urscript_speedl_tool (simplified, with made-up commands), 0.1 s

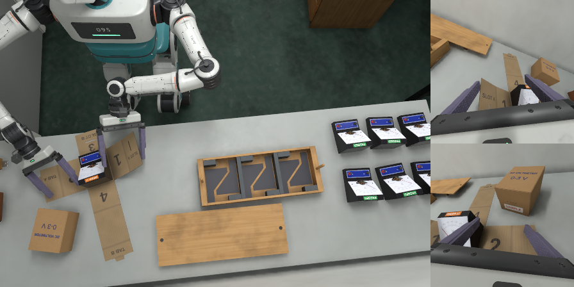R -575 1187 130, 45 60 -66, -89 33 -32, 128. L -323 1091 223, -2 58 -82, -84 -45 -29, 128. Base. Camera 1227, 0 97 25, 100 0 0

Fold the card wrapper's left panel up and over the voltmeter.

right: speedl(in_tool([0.000, 0.000, 0.000, 0.00, 0.00, 0.00]), a=5)
right: rq_move(0)
left: speedl(in_tool([0.000, 0.000, 0.000, 0.00, 0.00, 0.00]), a=5)
left: rq_move(0)
set_base([0.000, 0.000, 0.00])
